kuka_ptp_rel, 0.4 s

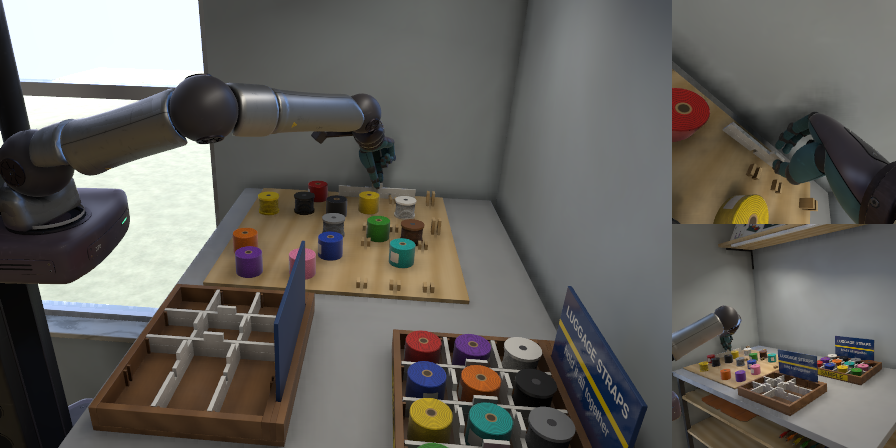R joints 15 70 70 64 -35 41 -59, 678 295 53, 26 12 -96, 9 99 14, 15, tips 15 32 125, 23 62 125, 7 62 126, -10 40 66, -22 39 59. Torso joints 598. Base. Camera 576 -857 455, 1 91 -41, 100 0 2

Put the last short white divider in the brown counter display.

PTP_REL {A1 0.02, A2 0.29, A3 -0.21, A4 0.16, A5 -0.02, A6 -0.39, A7 -0.18}
GRIP(15.4)
